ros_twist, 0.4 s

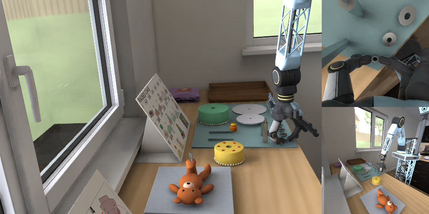R 486 118 792, -2 -3 -100, -63 -77 4, 18, tips 0 -22 157, 30 124 158, 0 19 160, -30 123 158. Camera 235 1447 1398, 51 -81 -31, -86 -51 -9

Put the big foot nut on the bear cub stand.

twist: {linear: {x: 0.001, y: -0.002, z: 0.001}, angular: {x: 0.00, y: 0.00, z: 0.00}}
gripper: {position: 0.000}
thumb: {thumb_x: 0.000, thumb_y: 0.006, thumb_z: -0.002}
index: {index_x: 0.000, index_y: -0.022, index_z: 0.017}
middle: {middle_x: 0.000, middle_y: -0.003, middle_z: -0.001}
ring: {ring_x: 0.000, ring_y: -0.022, ring_z: 0.017}
